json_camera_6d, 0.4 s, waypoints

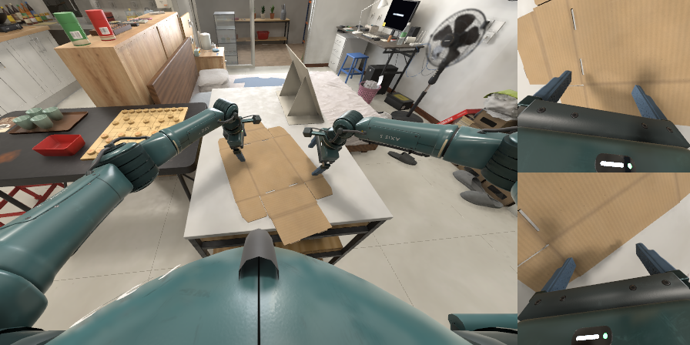R 211 -53 666, -17 38 91, 0 -92 39, 110. L -65 -109 715, 17 38 91, 0 92 -38, 110. Base. Head 0 48. Camera 505, 0 -67 -74
{"right": {"position": [0.211, -0.053, 0.666], "rotation": [-0.985, -0.068, -0.157, 0.001, -0.921, 0.389], "gripper": 0.110}, "left": {"position": [-0.065, -0.109, 0.715], "rotation": [0.986, -0.060, -0.157, -0.005, 0.924, -0.381], "gripper": 0.110}, "base": [0.000, 0.000, 0.000], "head": [0.001, 0.836]}

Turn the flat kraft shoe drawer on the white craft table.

{"right": {"position": [0.210, -0.047, 0.673], "rotation": [-0.985, -0.068, -0.161, 0.000, -0.921, 0.389], "gripper": 0.110}, "left": {"position": [-0.065, -0.102, 0.721], "rotation": [0.985, -0.065, -0.159, -0.001, 0.924, -0.383], "gripper": 0.110}, "base": [0.000, 0.000, 0.000], "head": [0.000, 0.836]}
